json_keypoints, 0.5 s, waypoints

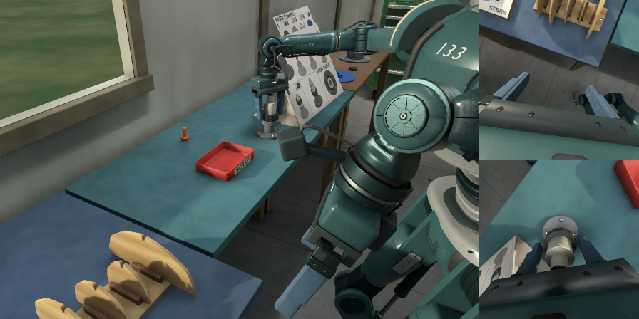R 414 -429 74, -5 5 -100, 78 62 -1, 68. L 334 353 221, 41 2 -91, -24 -96 -13, 110. Base. Camera 363 655 538, 12 -85 -51, -99 -14 -1
{"right": {"points": [420.2, -435.3, 193.8, 379.9, -456.2, 74.3, 448.5, -401.5, 73.8]}, "left": {"points": [284.6, 351.2, 330.6, 317.9, 290.6, 213.0, 349.3, 415.7, 229.2]}, "base": [0.0, 0.0, 0.000]}

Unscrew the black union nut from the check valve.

{"right": {"points": [411.2, -435.7, 193.8, 373.4, -411.5, 74.2, 454.3, -445.5, 73.9]}, "left": {"points": [284.5, 351.2, 330.6, 317.7, 290.6, 212.9, 349.2, 415.7, 229.2]}, "base": [-0.1, -0.1, 0.000]}
